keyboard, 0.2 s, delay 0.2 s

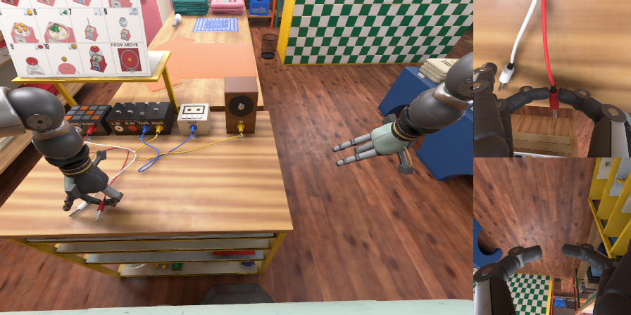R 406 442 381, 11 94 31, -99 12 -1, 25, tips 0 -22 128, 23 102 129, 0 20 131, -23 102 129. L -385 513 256, -8 99 -12, 100 8 -6, 8, tips 0 16 128, 23 -80 144, 0 -10 130, -23 -89 140. Base. Camera 542, 0 77 64, 100 0 0

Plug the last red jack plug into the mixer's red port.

L> a1 r12 w4 i2 q6 x8 thumb 0 -9 -7 index 0 0 -1 middle 0 14 -13
